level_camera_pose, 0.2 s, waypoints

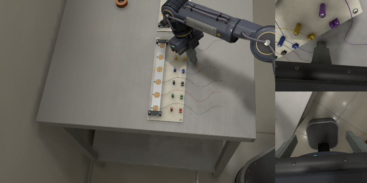R 375 833 605, 0 100 0, 88 0 48, 110. L 79 1033 592, 26 91 -31, 76 0 65, 0. Camera 1898, -11 90 41, 99 12 0
R594708401500600500588500548110 L520758398526591469576500565000

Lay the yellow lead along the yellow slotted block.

L520758399516597481575500566000
